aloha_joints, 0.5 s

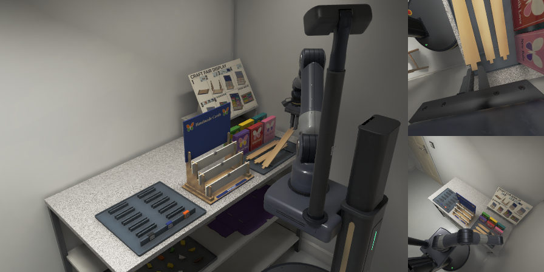R joints 52 47 75 4 63 -143, 381 -381 950, 0 11 -99, 100 -1 0, 13. Torso joints 548. Base. Camera -543 1163 1821, 64 -62 -46, -70 -71 -2
[0.901, 0.818, 1.306, 0.076, 1.103, -2.501, 0.11, 0.548, 0.000, 0.000, 0.000]

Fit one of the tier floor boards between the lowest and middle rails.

[0.847, 0.694, 1.404, -0.006, 1.043, -2.407, 0.02, 0.548, 0.000, 0.000, 0.000]
